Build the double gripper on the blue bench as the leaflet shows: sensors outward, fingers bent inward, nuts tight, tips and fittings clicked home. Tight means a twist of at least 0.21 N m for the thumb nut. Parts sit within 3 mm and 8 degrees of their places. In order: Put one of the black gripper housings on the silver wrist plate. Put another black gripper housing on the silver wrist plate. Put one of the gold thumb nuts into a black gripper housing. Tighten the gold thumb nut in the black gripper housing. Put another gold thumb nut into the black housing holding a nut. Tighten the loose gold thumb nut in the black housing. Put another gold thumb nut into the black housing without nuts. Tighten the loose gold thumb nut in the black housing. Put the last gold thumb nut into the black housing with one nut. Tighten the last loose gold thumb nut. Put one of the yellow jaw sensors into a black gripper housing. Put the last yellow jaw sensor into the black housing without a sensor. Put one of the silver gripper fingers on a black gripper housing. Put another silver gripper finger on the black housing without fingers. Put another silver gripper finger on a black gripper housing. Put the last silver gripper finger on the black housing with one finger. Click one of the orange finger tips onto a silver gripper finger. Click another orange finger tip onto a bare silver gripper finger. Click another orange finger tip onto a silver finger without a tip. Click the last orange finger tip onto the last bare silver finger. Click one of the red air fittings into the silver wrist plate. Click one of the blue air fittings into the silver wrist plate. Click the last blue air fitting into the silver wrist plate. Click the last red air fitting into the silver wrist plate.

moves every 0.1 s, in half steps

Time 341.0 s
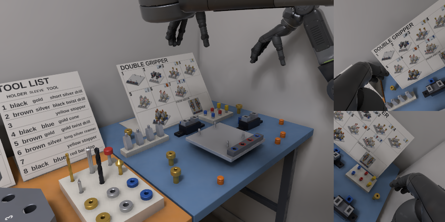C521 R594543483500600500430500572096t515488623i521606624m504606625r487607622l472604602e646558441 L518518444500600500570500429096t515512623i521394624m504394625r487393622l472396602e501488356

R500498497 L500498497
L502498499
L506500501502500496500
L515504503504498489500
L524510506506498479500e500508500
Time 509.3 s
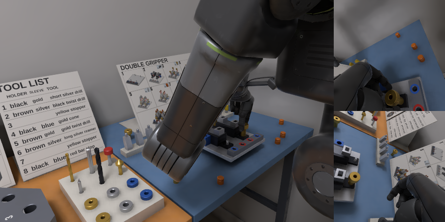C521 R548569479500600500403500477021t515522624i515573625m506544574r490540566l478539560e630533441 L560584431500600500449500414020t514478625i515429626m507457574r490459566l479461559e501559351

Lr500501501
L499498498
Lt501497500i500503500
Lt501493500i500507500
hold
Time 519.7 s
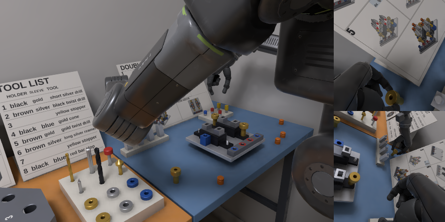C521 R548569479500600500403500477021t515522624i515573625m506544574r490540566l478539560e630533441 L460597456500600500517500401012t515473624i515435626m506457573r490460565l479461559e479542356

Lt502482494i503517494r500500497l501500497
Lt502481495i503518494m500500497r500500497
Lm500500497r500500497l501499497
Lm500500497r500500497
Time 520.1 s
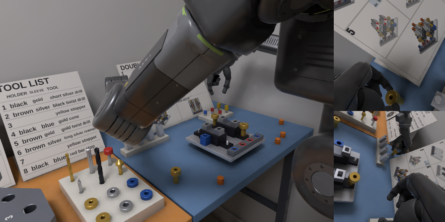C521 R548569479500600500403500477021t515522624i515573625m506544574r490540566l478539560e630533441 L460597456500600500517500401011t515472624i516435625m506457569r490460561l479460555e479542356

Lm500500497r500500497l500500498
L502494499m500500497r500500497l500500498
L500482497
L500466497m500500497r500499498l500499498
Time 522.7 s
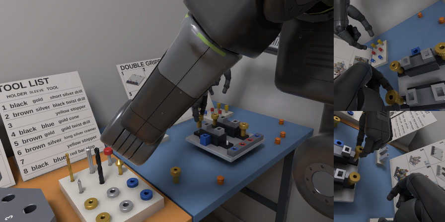C521 R548569479500600500403500477021t515522624i515573625m506544574r490540566l478539560e630533441 L524579441500600500449500414012t515472624i516435625m506455562r490457556l478459551e483549351

L502504499504500502500
L502506499
L502508499
L500510497
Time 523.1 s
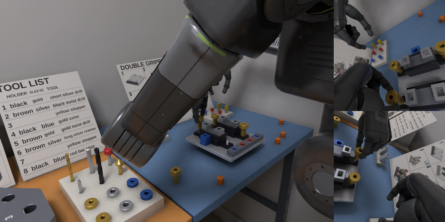C521 R548569479500600500403500477021t515522624i515573625m506544574r490540566l478539560e630533441 L525580441499600501449501414012t515472624i516435625m506455562r490457556l478459551e484550350

L500508497
L499508498
L502508499
hold
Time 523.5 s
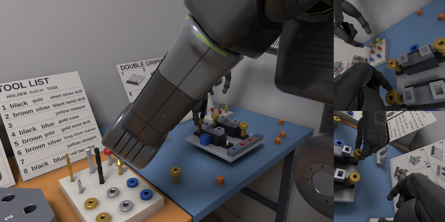C521 R548569479500600500403500477021t515522624i515573625m506544574r490540566l478539560e630533441 L524583441499600501449501414012t515473625i516436625m506455562r490457556l478459551e484550349

L500498497
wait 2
L502498499
Lt503481495
hold
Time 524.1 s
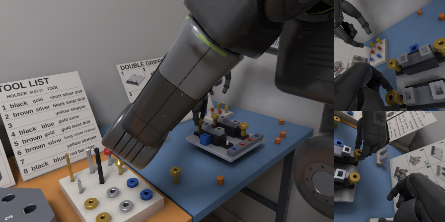C521 R548569479500600500403500477021t515522624i515573625m506544574r490540566l478539560e630533441 L524582441499600501449501414012t515473625i516436625m506455562r490457556l478459551e484550349

Lt502482495
Lt501495499i501504499m500500502r500500501l500500501
Lt500505500i500495500r500501502l500501502
Lm500500503r500501503
Lt501503500i499497500l501501502
Lm500500502r500500502l501500502
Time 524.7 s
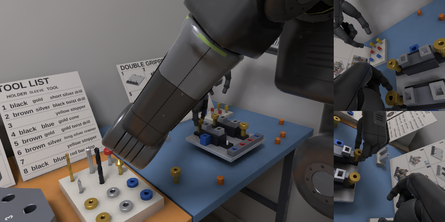C521 R548569479500600500403500477021t515522624i515573625m506544574r490540566l478539560e630533441 L525582441499600501449501414019t515477625i515431625m506455566r490458559l478460554e484550350

Lt502500500m500500502
Lt501497500i499503500r500500501
Lt501490498i501510498r500500501l500500501
Lt501481496i503519496m500500501
Lt501479495i503520495
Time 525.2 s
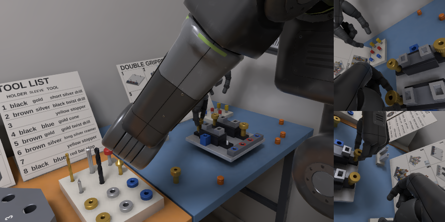C521 R548569479500600500403500477021t515522624i515573625m506544574r490540566l478539560e630533441 L524583441499600501449501414013t517473624i515435625m506455567r490458561l478460555e484550349

Lt496481495i503519494m500500501r500500501
Lt496480494i503519493m500500501
Lt496479494i504520493
Lt498478494i504520493l500500501
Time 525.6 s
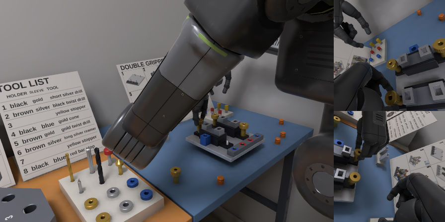C521 R548569479500600500403500477021t515522624i515573625m506544574r490540566l478539560e630533441 L525582441499600501449501414012t512473624i517436625m507455568r490458562l478460555e484550349

Lt499477495i504520493
Lt501476495i503520493
Lt502476495i500520493l501500500
Lt504476496i497520493m500500501
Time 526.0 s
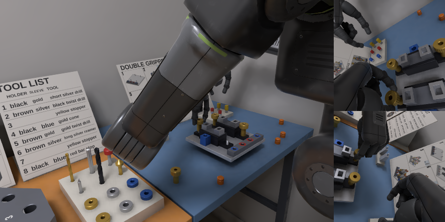C521 R548569479500600500403500477021t515522624i515573625m506544574r490540566l478539560e630533441 L525582441499600501449501414007t505470625i526440625m507455569r490458562l478460556e484550349

Lt506477496i496520493
Lt495497500i505501500
Lt495500500i506498500
Lt497502499i503495500
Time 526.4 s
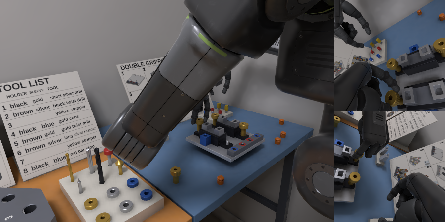C521 R548569479500600500403500477021t515522624i515573625m506544574r490540566l478539560e630533441 L524582441499600501449501414005t499468625i531442625m506455569r490458562l479460556e484550349

Lt503505500i497493500
Lt511509500i490492500
Lt516508500i485493500
L500498497t514504500i487497500
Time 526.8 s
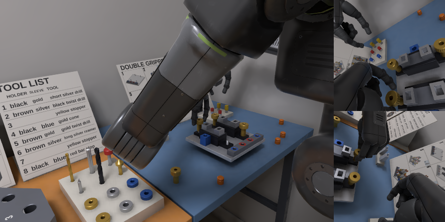C521 R548569479500600500403500477021t515522624i515573625m506544574r490540566l478539560e630533441 L525582441499600501449501414016t508475625i522432626m506455569r490458562l479460556e484550350

Lt508495499i493505499
Lt504485497i500515497
Lt502479495i503521495
Lt497480494i503520494
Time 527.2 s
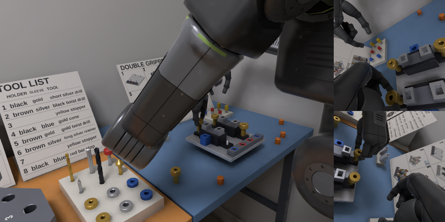C521 R548569479500600500403500477021t515522624i515573625m506544574r490540566l478539560e630533441 L524582441499600501449501414013t516473625i516436626m507455569r490458562l479460556e484550350

hold
Lt497479494i504519493
Lt498478494i505520493
Lt499477495
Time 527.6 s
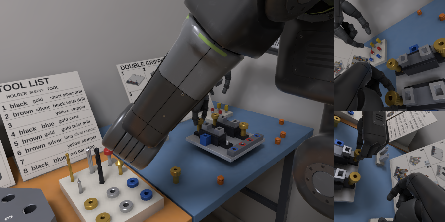C521 R548569479500600500403500477021t515522624i515573625m506544574r490540566l478539560e630533441 L525583441499600501449501414012t511473624i519437626m507455569r490458562l479460556e484550349

Lt500476495i501520493
Lt503476495i500520493
Lt505476495i499520493
Lt506477496i497520493
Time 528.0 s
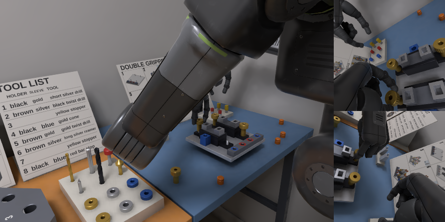C521 R548569479500600500403500477021t515522624i515573625m506544574r490540566l478539560e630533441 L524583441499600501449501414004t502468624i528441625m507455569r490458562l479460556e484550349

Lt497497500i503501500
Lt496500500i504498500
Lt496501500i504497500
Lt501504500i500495500
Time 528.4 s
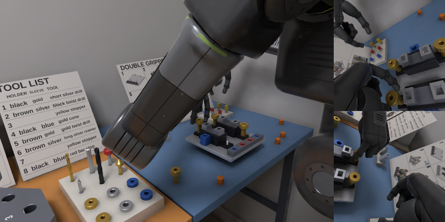C521 R548569479500600500403500477021t515522624i515573625m506544574r490540566l478539560e630533441 L524582441499600501449501414005t498468625i532440625m507455569r490458562l479460556e484550350

Lt508508500i493492500
Lt515509500i486492500
Lt515506499i485495500
Lt510499499i490502500
